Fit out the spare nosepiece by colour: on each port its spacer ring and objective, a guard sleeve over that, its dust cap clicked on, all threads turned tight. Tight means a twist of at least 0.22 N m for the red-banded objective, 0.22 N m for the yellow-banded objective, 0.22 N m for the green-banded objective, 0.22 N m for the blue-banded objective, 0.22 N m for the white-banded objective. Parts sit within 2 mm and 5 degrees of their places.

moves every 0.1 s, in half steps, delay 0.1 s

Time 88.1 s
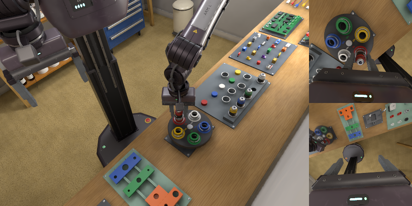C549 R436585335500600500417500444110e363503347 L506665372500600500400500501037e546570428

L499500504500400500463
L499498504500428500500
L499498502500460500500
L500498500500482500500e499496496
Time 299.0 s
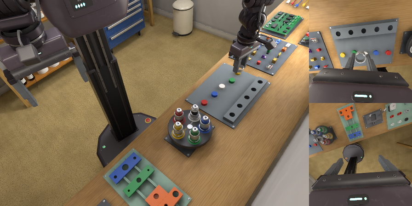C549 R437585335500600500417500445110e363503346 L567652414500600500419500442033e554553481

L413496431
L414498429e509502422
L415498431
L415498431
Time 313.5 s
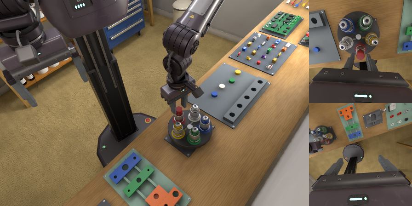C549 R436585334500600500417500444110e363503347 L505655372500600500416500445035e547559426

Le499500498
L499498502
hold
hold
L499498502500500500464
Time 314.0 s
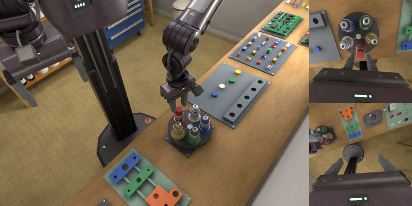C549 R436585334500600500417500444110e363503346 L505654372500600500416500445035e547558427

hold
hold
L499500502
hold
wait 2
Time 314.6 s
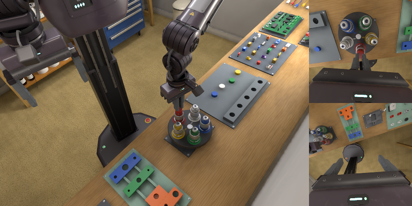C549 R436585334500600500417500444110e363503346 L505654372500600500416500445001e547558427

hold
L499502502
L499506502
L499508504
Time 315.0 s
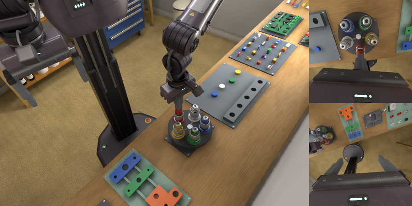C549 R436585334500600500417500444110e363503346 L505654372500600500416500445000e547558426

L499508504
L499508502
L499512502
L501516502
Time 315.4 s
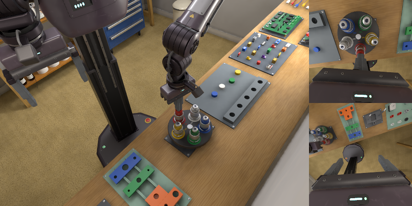C549 R436585335500600500417500444110e363503346 L505655372500600500416500445000e547559426

L501520502
L501524502
L501528502
L499528502
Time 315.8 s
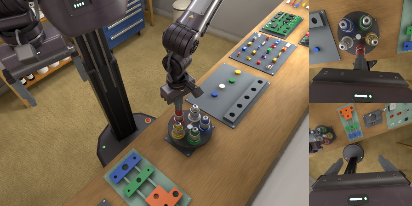C549 R436585335500600500417500444110e363503346 L505656372500600500416500445000e547560426

hold
hold
L499516502
L501502502
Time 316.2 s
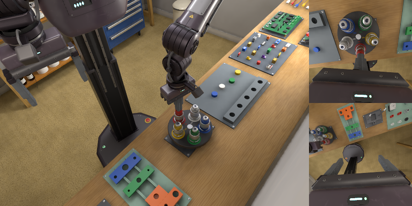C549 R436585335500600500417500444110e363503346 L505656372501600500416500445000e547560426

L503478505
L509456511500498500537e512470516
L520460526
L534478542
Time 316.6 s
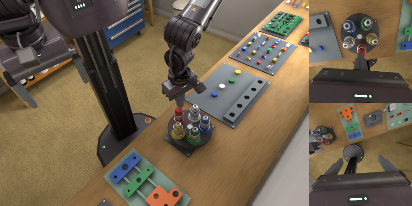C549 R437585334500600500417500444110e363503346 L507650373500600500417500445000e548557428

L553490556
L569498567
L576500571
L576500571500498500500
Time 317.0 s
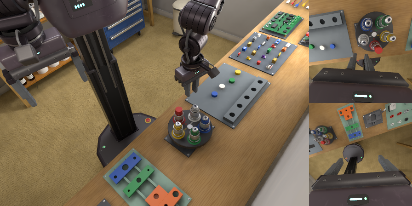C549 R436585335500600500417500444110e363503347 L520648386500600500417500445030e554554443

L576500573e511488596
L573500574e503488594
L573498574e496494590
L574498572e491494587
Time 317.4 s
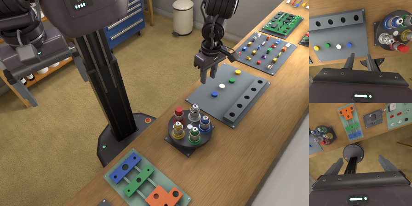C549 R437585335500600500417500444110e363503347 L537648402500600500417500444037e556552465

L574500570500498500500
L576500573
L576500573
L574500572
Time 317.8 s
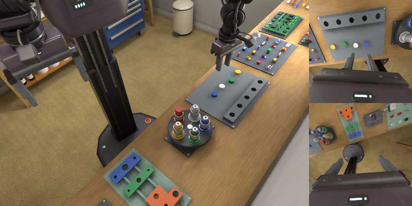C549 R437585335500600500417500444110e363503346 L555648418499600500418499443037e553552485

L570500569
L567500566501498498500
L559512558
L549530549
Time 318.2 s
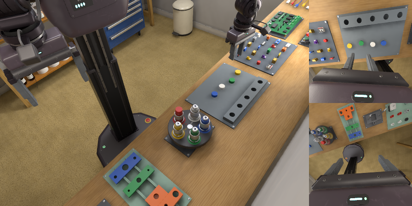C549 R437585335500600500417500444110e363503346 L571649433500600500418500442037e548552497

L537552539
L528570528500498500500
L518576517
L508572510
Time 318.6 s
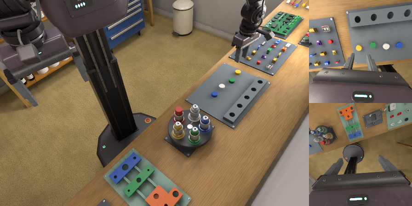C549 R437585335500600500417500444110e363503346 L579662441499600500419499442037e548553496

L501558504
L498540501
L498522501
L498508501e505500489
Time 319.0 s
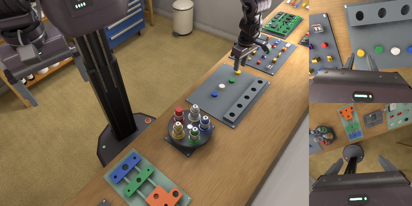C549 R437585335500600500417500444110e363503346 L580674442499600500419500442037e550556491

Le505496491
L498498499
hold
hold
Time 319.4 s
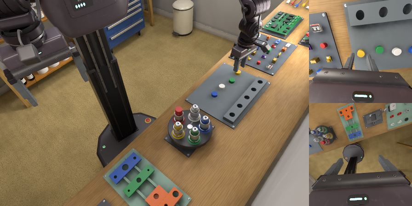C549 R437585335500600500417500444110e363503346 L580675442500600500419500442037e551556490

hold
hold
L496498499
L494496498
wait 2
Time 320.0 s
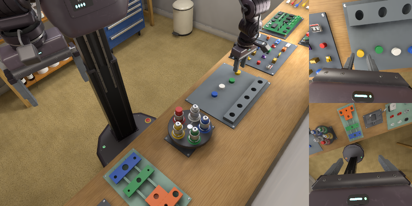C549 R437585335500600500417500444110e363503346 L580675442500600500419500442037e551556489

hold
L498518501
L496534501
L496530501
L498520499
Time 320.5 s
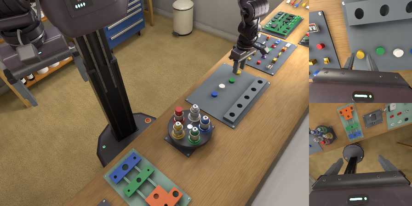C549 R437585335500600500417500444110e363503346 L580679442500600500419500442037e551557487

hold
L496500501
L496498501500500500463
L498498501
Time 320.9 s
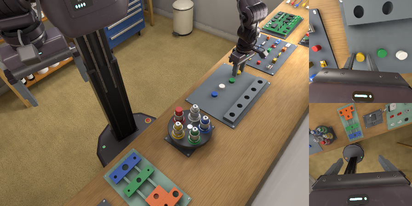C549 R437585335500600500417500444110e363503346 L580682441500600500419500442037e552558486

hold
L498498501
hold
hold
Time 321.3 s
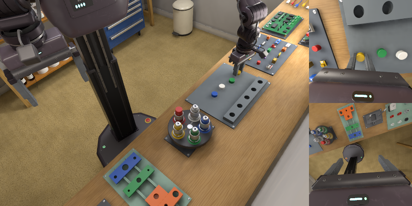C549 R437585335500600500417500444110e363503346 L580682441499600500419499442025e552558485

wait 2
L498488501
L494472498
L487444488
L479420478
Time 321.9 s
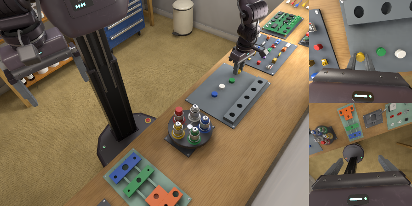C549 R437585335500600500417500444110e363503346 L579679441499600500419499442025e551557487

L466412466
L453414452
L446424442
L441434436
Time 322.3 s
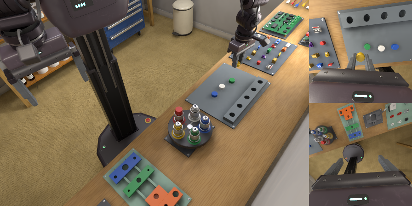C549 R437585335500600500417500444110e363503346 L572661434500600500419500442025e549553493

L435454428500500500500
L429472425e525492438
L426486422
L427494420
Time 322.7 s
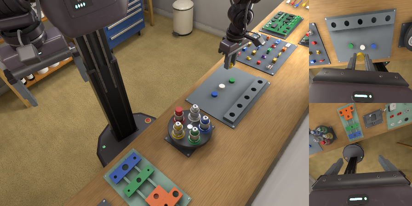C549 R437585335500600500417500445110e363503346 L558651418500600500419500442025e552552486

L426500424
L424498421
L426498422e505500398
L426498422
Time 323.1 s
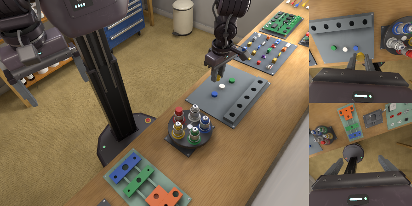C549 R437585335500600500417500444110e363503346 L542650400500600500419500442025e556553467

L426498422
L426498422
L426498422
L430498423e468508404
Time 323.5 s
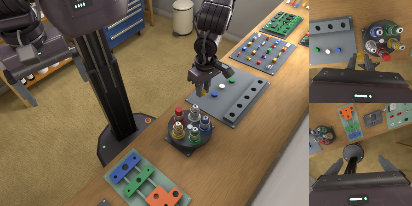C549 R437585335500600500417500444110e363503346 L526650382500600500419500442025e554554445

L434500430e463504409
L437498433
L447498444
L458498457
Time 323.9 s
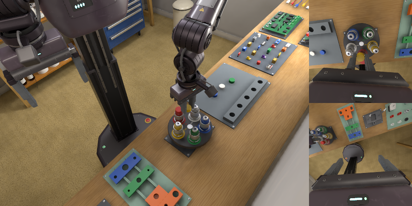C549 R436585334500600500417500444110e363503346 L511650365500600500419500442025e546556425

L471498471
L481498480
L490498491
L497500497
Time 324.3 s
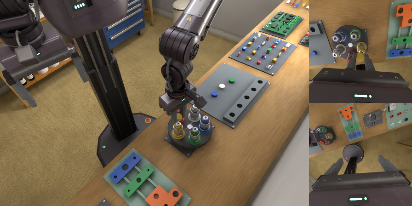C549 R436585334500600500417500444110e363503347 L504650357500600500419500442025e541557416

L500510500
L499520502
L499520504
L499514504
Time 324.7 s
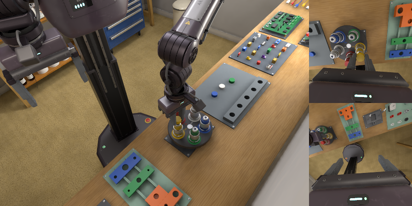C549 R436585334500600500417500444110e363503346 L503653356500600500419500442025e540558415

L499506502
hold
hold
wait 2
L503500505
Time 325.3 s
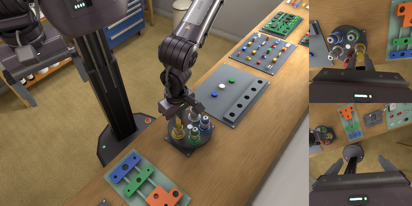C549 R436585334500600500417500444110e363503346 L503655356500600500419500442025e540559415

hold
hold
L501498504
hold
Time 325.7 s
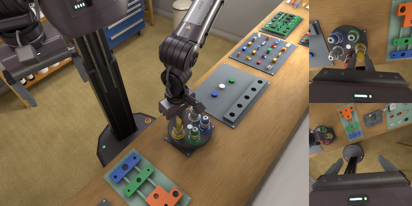C549 R436585334500600500417500444110e363503346 L504655357500600500419500442025e540559416

hold
L499502502
L499508504
L499512504
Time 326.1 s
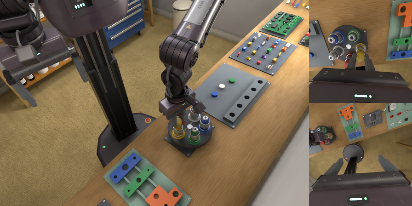C549 R436585334500600500417500444110e363503346 L504655357500600500419500442025e540560416

L499514502
L499512502
L499510504e495502495
L499506504e497496495
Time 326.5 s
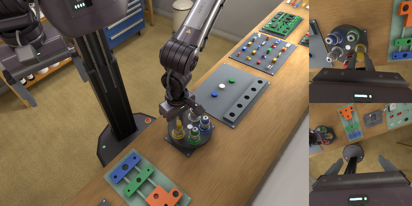C549 R436585334500600500417500444110e363503346 L504658357500600500419500442025e539561415

L499510504
L501512504
L501516504
L501518504
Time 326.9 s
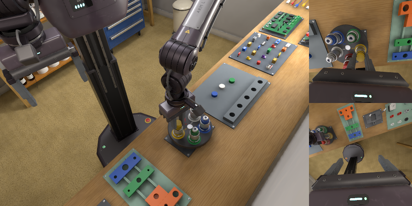C549 R436585335500600500417500444110e363503347 L504658357500600499419500442025e539560415

L501520504
L501522504
hold
hold
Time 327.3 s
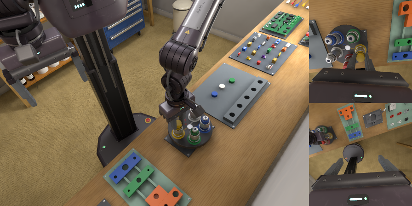C549 R436585335500600500417500444110e363503346 L504659357500600499419500442025e539561415

hold
L498520506
L498522506
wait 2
L498524506
L498528506
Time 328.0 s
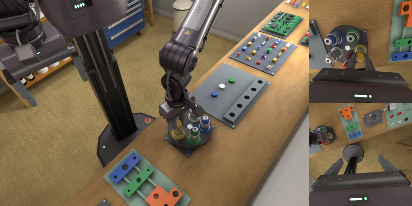C549 R436585335500600500417500444110e363503346 L504659357500600499419500442024e539561415

hold
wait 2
L498530506
L498532506
L498534506
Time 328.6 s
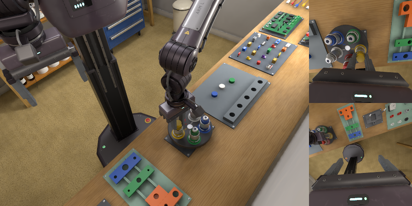C549 R436585335500600500417500444110e363503346 L504659357500600499419500442024e539561414

hold
hold
L498518506
L498504506502500501511
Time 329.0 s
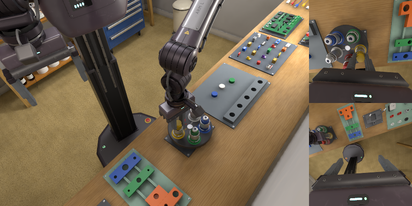C549 R436585335500600500417500444110e363503346 L504659357500600499419500442024e539561414

L498502506
L499500504
hold
L498500506
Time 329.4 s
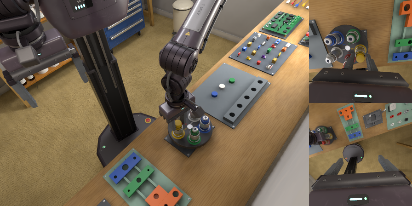C549 R437585334500600500417500444110e363503347 L504659357500600500419500442035e539561415

hold
L501498502
L501492502
L501484502
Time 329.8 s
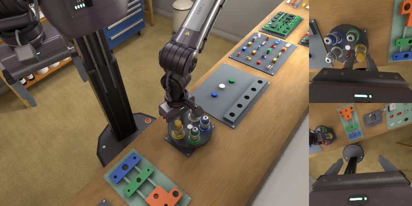C549 R436585334500600500417500444110e363503347 L504659357500600500419500442035e539561415

L499480502
L499478502
L499482504
L499490504
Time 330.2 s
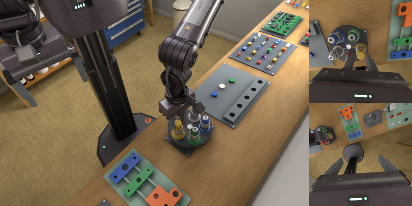C549 R436585334500600500417500444110e363503347 L504655357500600500419500442035e540559415

L499496502
hold
hold
hold
L499500504500500500464
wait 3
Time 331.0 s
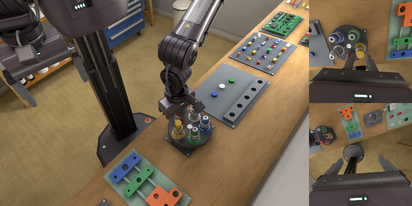C549 R436585334500600500417500444110e363503347 L503654357500600500419500442035e540559415

hold
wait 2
L501498502
hold
hold
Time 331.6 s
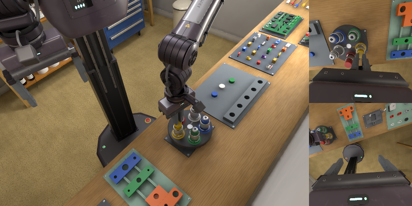C549 R436585334500600500417500444110e363503347 L504654357500600500419500442001e540559415

hold
hold
L499502502
L499506502
L499508504
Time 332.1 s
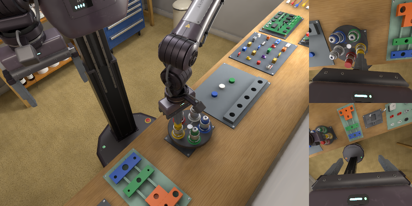C549 R436585334500600500417500444110e363503347 L504654357500600500419500442000e540559415

L499508504
L499510502
L499512502
L499516502
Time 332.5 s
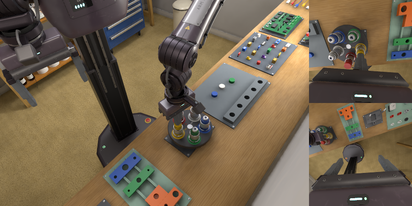C549 R436585335500600500417500444110e363503347 L504655357500600500419500442000e540560415

L501520502
L501524504
L501528504
L499528504
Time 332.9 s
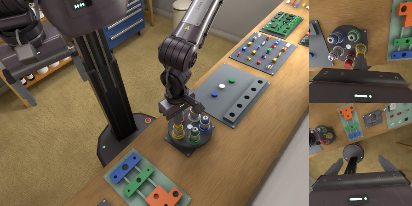C549 R436585335500600500417500444110e363503346 L504656357500600500419500442000e539560415

hold
hold
L499516504
L499504504
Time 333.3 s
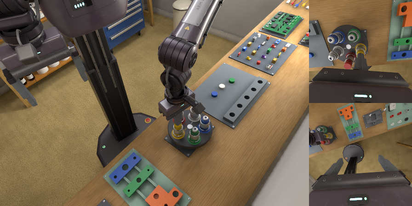C549 R436585335500600500417500444110e363503346 L504656357501600500419500442000e539560415

L499490504e503488503
L501478504
L508478515
L519490528498500499537
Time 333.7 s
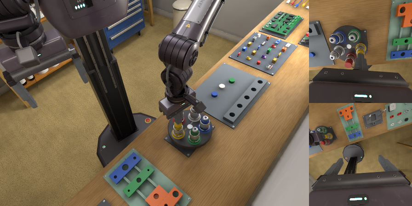C549 R437585334500600500417500444110e363503347 L504653357500600500419500442000e540558415

L537498545
L554500560
L565500572
L570500577e538488581
